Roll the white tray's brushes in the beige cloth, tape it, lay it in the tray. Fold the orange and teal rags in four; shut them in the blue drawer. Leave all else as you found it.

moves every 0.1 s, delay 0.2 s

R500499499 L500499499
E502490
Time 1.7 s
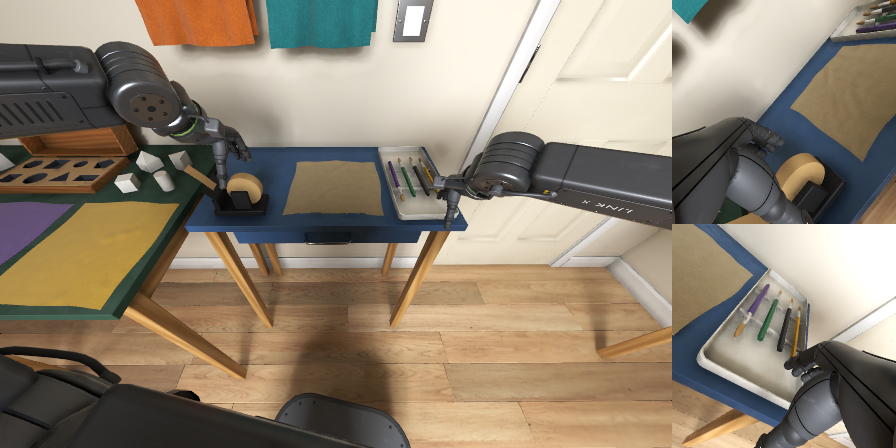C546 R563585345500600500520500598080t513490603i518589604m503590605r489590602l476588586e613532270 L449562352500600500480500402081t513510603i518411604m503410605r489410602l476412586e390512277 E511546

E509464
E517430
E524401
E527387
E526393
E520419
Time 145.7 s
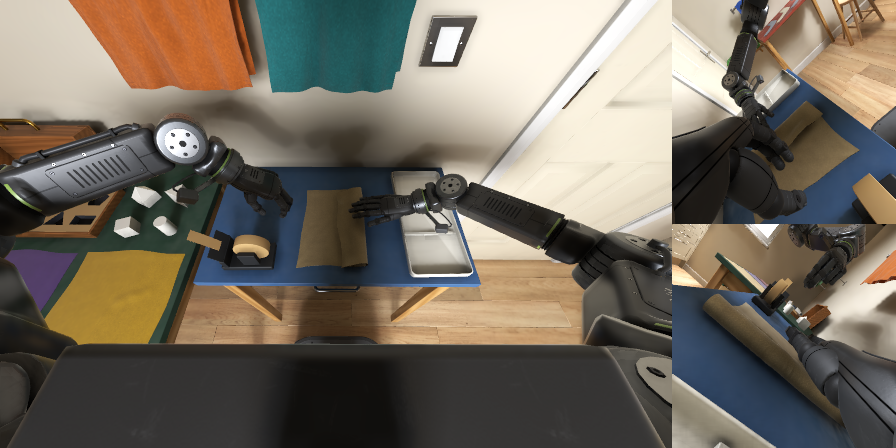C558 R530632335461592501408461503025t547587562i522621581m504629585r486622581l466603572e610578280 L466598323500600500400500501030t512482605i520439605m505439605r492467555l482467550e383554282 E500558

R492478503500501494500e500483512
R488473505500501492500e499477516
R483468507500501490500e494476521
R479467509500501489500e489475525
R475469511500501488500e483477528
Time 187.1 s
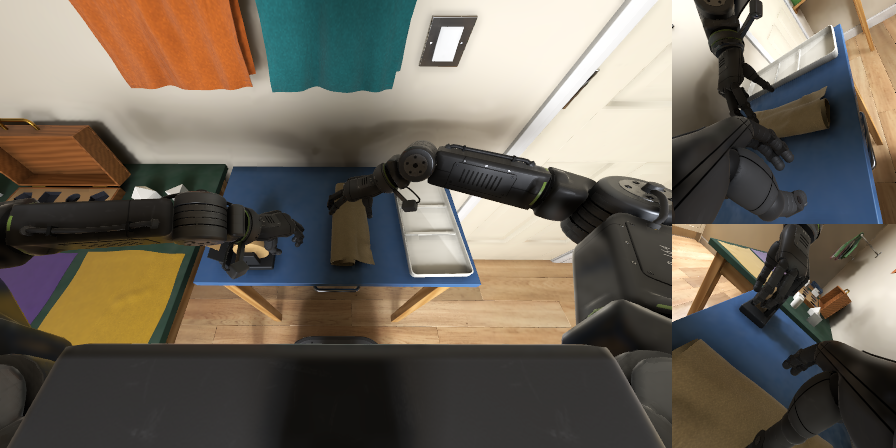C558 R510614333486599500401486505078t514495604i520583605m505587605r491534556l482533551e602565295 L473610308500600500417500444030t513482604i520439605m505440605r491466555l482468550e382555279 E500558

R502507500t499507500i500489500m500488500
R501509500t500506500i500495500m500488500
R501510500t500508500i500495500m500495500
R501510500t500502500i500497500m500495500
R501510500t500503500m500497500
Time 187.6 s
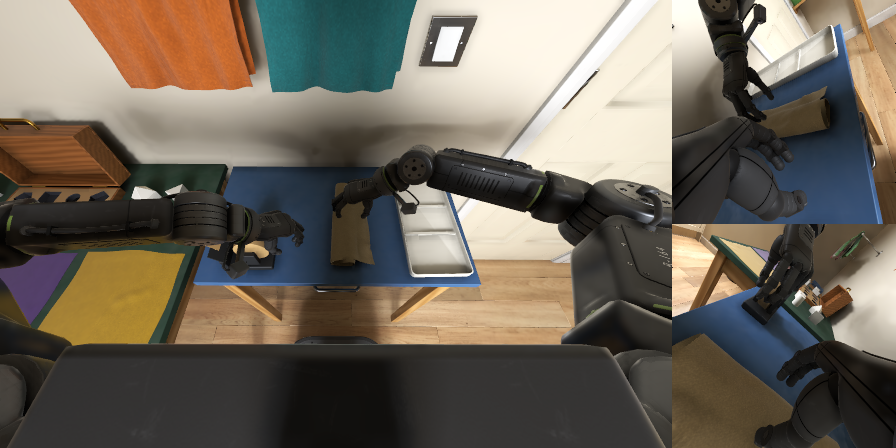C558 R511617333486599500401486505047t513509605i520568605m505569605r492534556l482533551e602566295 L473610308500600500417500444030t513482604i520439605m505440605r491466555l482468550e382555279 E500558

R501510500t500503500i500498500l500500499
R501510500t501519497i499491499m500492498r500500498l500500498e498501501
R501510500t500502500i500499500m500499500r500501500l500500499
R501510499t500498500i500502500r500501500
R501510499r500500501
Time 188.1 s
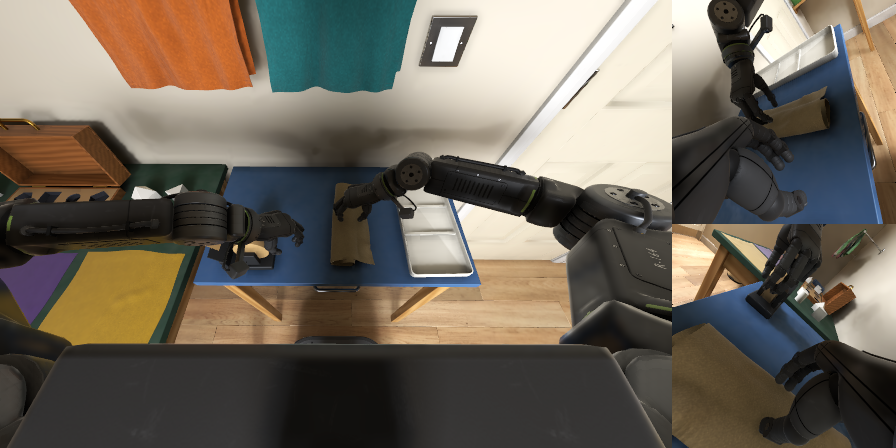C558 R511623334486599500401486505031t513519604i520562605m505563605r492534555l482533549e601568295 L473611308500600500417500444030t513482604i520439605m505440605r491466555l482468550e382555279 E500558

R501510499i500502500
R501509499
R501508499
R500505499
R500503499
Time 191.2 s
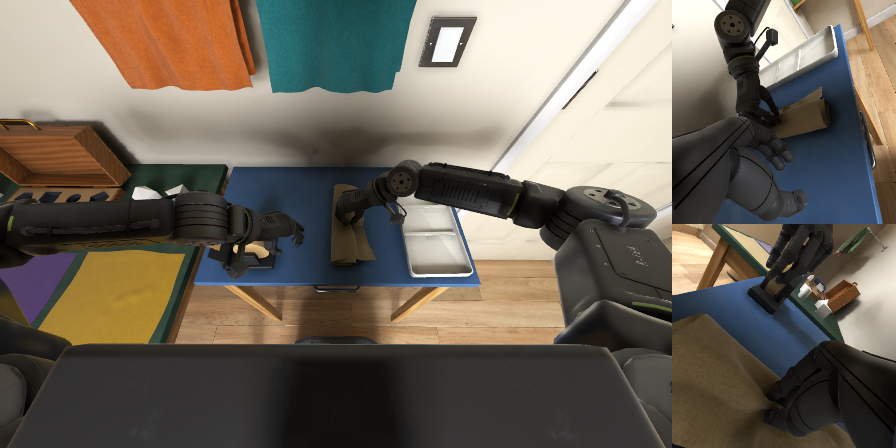C558 R507626334486599500401486505002t512526605i520540605m506542605r492534554l482533548e598571297 L473611308500600500417500444030t513482604i520439605m505440605r491466555l482468550e382555279 E500558

R500501499i497492497m497491496r500500498
Rt502521493r500500498l500500498
R500500499t503528488i496489495m497488493r500500498l500501498
R501499499t504530487i495488494m497487492r500500498
R501497499r500500498l500501498
R501494499r500501498
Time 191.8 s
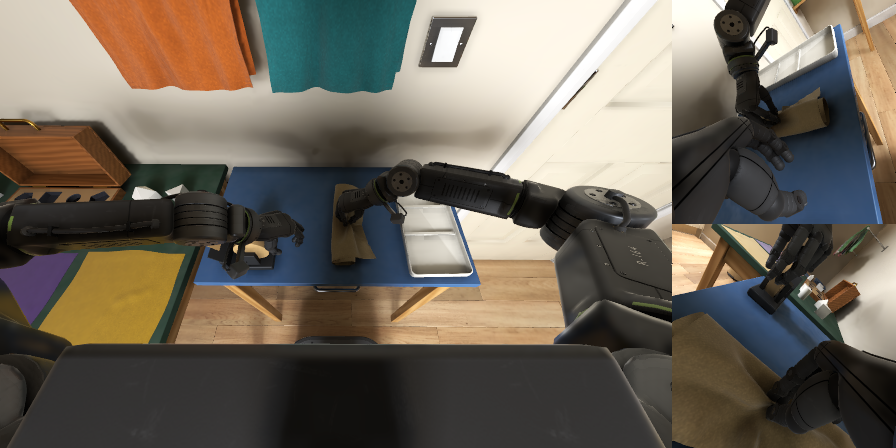C558 R508626334486599500401486505000t512528605i519539605m506541605r492534550l482534545e598570297 L473611308500600500417500444030t513482604i520439605m505440605r491466555l482468550e382555279 E500558

R502492499l500501498
R502490499
R502490499r500501499
R502491499
R502493499
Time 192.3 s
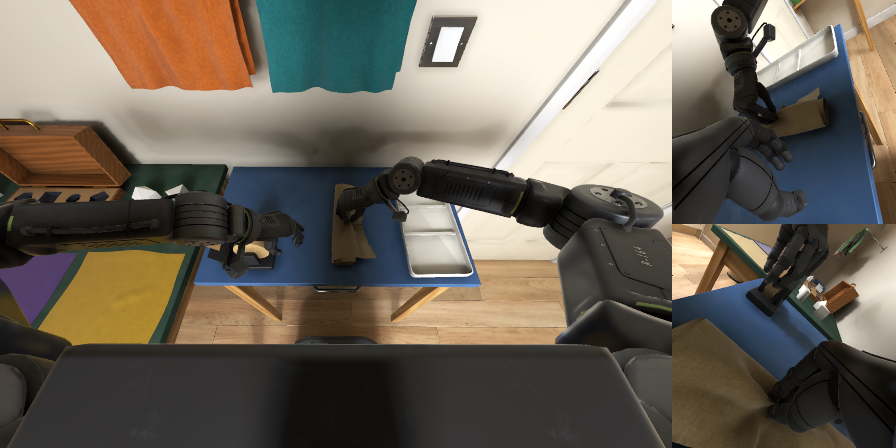C558 R508623334486599500401486505000t512529605i520539605m505540605r492535548l482535543e599569296 L473611308500600500417500444030t513482604i520439605m505440605r491466555l482468550e382555279 E500558

R501495499r499501499
R501497499
hold
hold
hold
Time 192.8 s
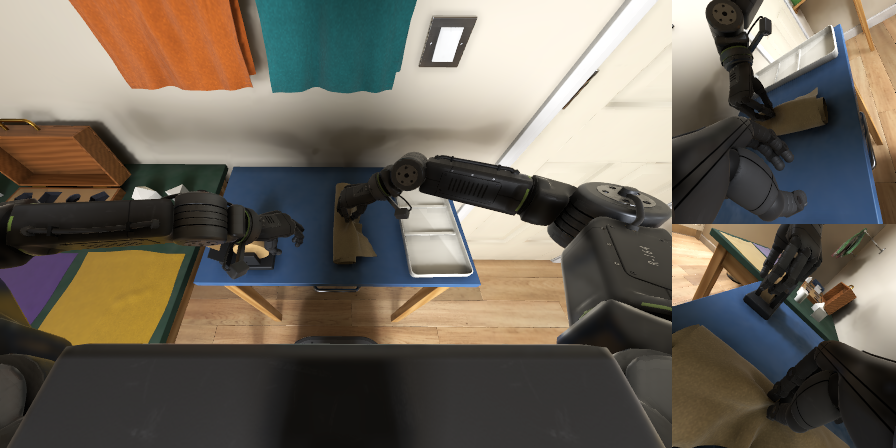C558 R509621334486599500401486505000t512529605i520539605m505540605r491536547l482535542e600568296 L473611308500600500417500444030t513482604i520439605m505440605r491466555l482468550e382555279 E500558

hold
hold
R501497499
R501495499
R502493499
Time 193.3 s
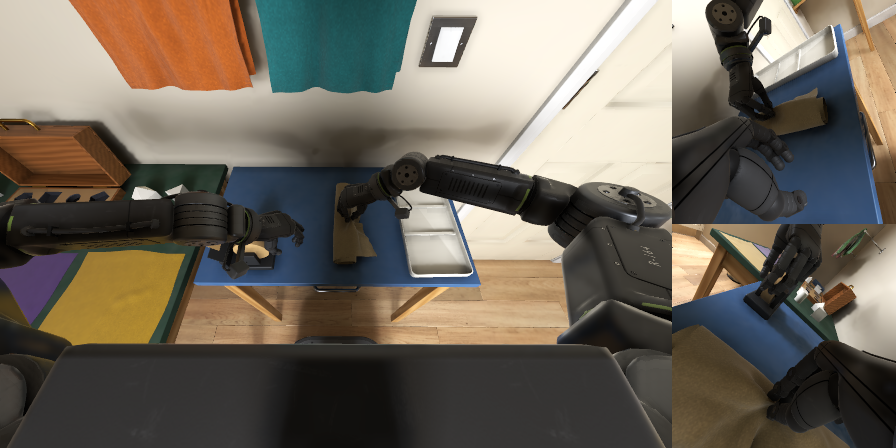C558 R509621334486599500401486505000t512529605i520539605m505540605r491536547l482535542e600568296 L473611308500600500417500444030t513482604i520439605m505440605r491466555l482468550e382555279 E500558

R503492499
R503491499
R503492499
R502493499
R502495499
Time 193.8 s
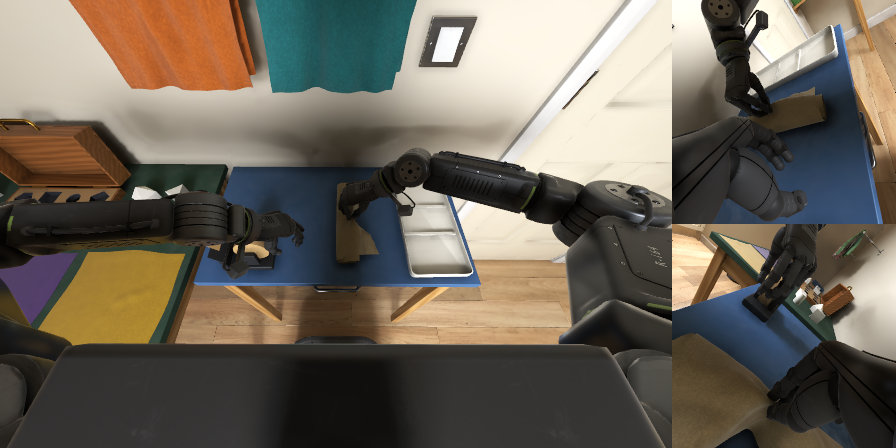C558 R510618334486599500401486505000t512529605i520539605m505540605r491536547l482535542e601567296 L473611308500600500417500444030t513482604i520439605m505440605r491466555l482468550e382555279 E500558

hold
hold
hold
hold
hold
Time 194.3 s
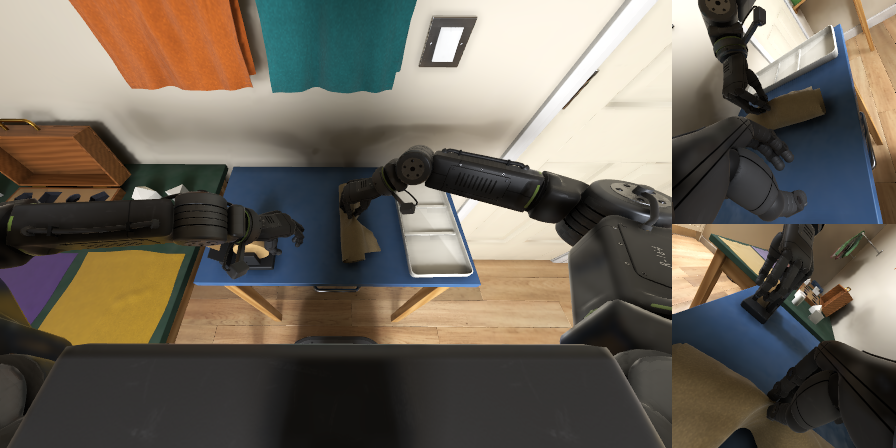C558 R510617334486599500401486505000t512529605i520539605m505540605r491536547l482535542e601566295 L473611308500600500417500444030t513482604i520439605m505440605r491466555l482468550e382555279 E500558

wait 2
R502497499
R503495499
R506492499
R509490499
R512491499
R514494499
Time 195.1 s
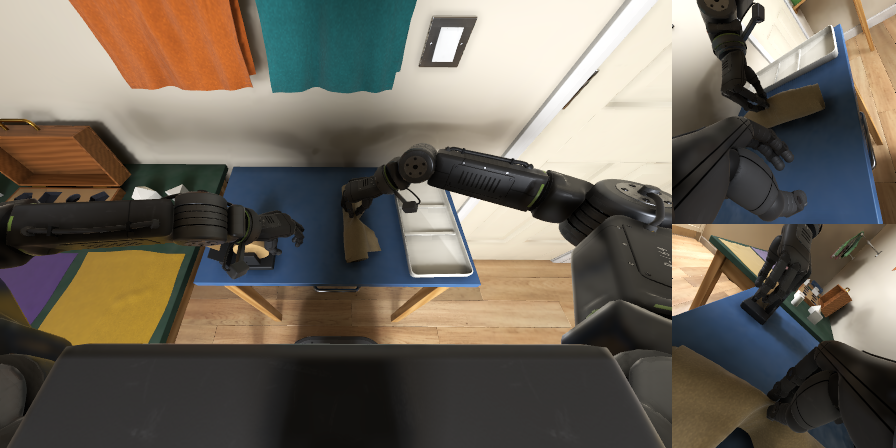C558 R512615334486599500401486505000t512529605i520539605m505540605r491536547l482535542e603565294 L473611308500600500417500444030t513482604i520439605m505440605r491466555l482468550e382555278 E500558

R514498499
R513502499
R508507499e503498498
R503511499500500499500e499501501
R498512499500500498500
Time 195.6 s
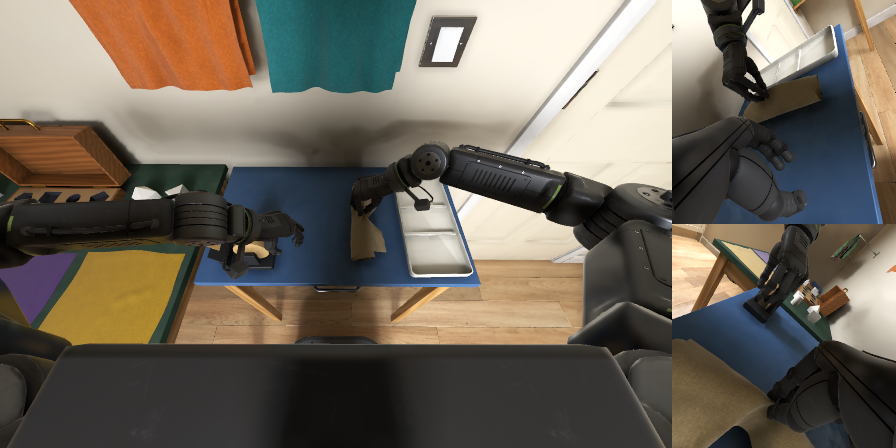C558 R517615334486599500401486505000t512529605i520539605m505540605r491536547l482535542e606565292 L473611308500600500417500444030t513482604i520439605m505440605r491466555l482468550e382555279 E500558

R495510500500500496500
R495506500500500495500
R495503499501500494500
R495502499501500493500
R495502499500500493500
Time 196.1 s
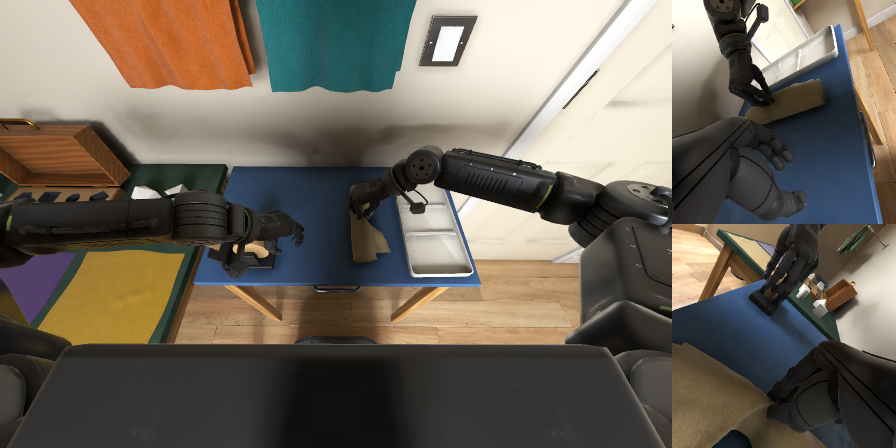C558 R516618334491600500401491505000t512529605i520539605m505540605r491536547l482535542e604565294 L473610308500600500417500444030t513482604i520439605m505440605r491466555l482468550e382555279 E500558

R495501499500500493500
R495501499500500494500
R495501499500500494500
R495501499500500494500
R495501499500500494500
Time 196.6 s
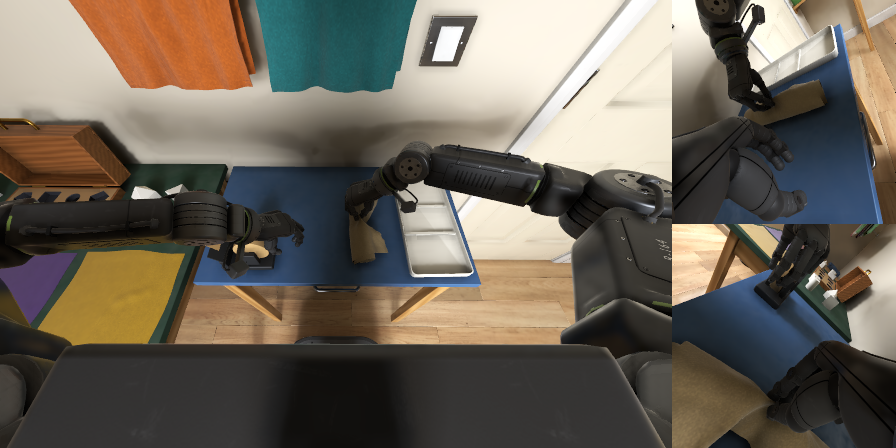C558 R514619334501600500400501505000t512529605i520539605m505540605r491536547l482535542e600563298 L473610308500600500417500444030t513482604i520439605m505440605r491466555l482468550e382555279 E500558

R495502499500500493500
R495502499500500493500
R495502499501500493500
R494502499500500494500
R494503499500500494500
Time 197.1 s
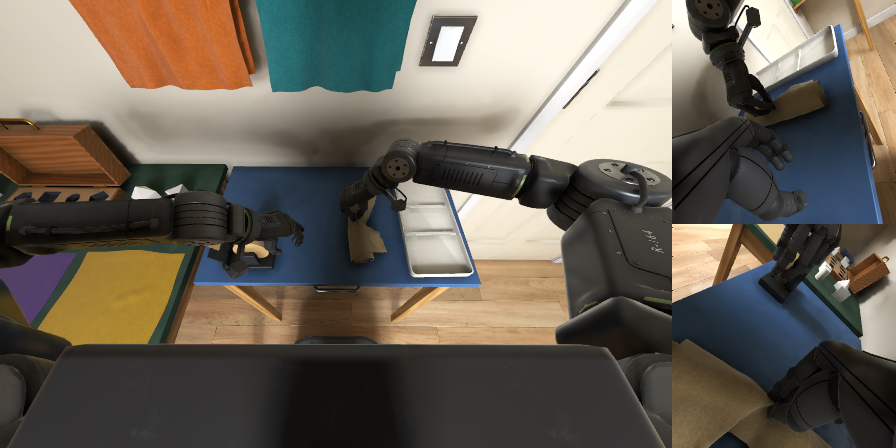C558 R512620334511599500401511505000t512529605i520539605m505540605r491536547l482535542e595561301 L473610308500600500417500444030t513482604i520439605m505440605r491466555l482468550e382555279 E500558

R494503499500500494500
R494503499500500494500
R493502499501500494500
R493502499500500493500
R493503499500500493500
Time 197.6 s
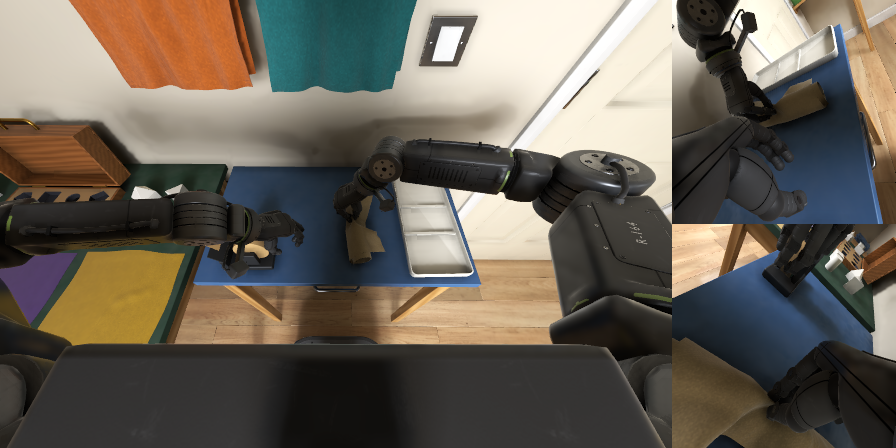C558 R509622334521598500402521505000t512529605i520539605m505540605r491536547l482535542e590560305 L473610308500600500417500444030t513482604i520439605m505440605r491466555l482468550e382555279 E500558

R494503499500500494500
R494503499500500495500
R495502499500500495500
R496501499
hold
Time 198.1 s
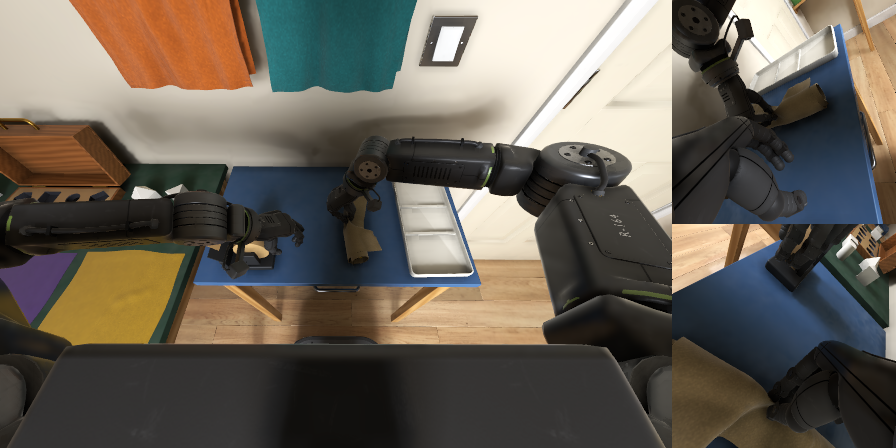C558 R507623334529596499404529505000t512529605i520539605m505540605r491536547l482535542e584560308 L474610308500600500417500444030t513482604i520439605m505440605r491466555l482468550e382555278 E500558

R499500499500500499500
hold
hold
hold
R502497499t504525489i497491496m499491494r500500501l500499501
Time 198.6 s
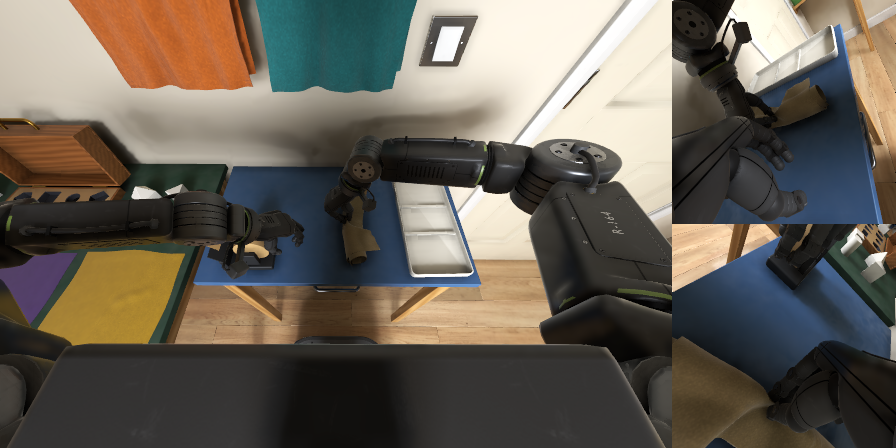C558 R506623334531595499405531505000t512529605i520539605m505540605r491536547l482535542e583559309 L474610308500600500417500444030t513482604i520439605m505440605r491466555l482468550e382555278 E500558

R504495499501500501500t502507497i501508502m501508500r500499503l500500502
R505493499501500503500t501485500i503526502m501523501r501498507l501498505e509494497
R505494499500500506500t500476500i500533501m500532501r500499505
R504495499500500507500t500474500i500530498m499527499l500499503
R504496499500500508500t500486500i498515498m499514499r500500502
R504496499500500508500i499504499l500500501
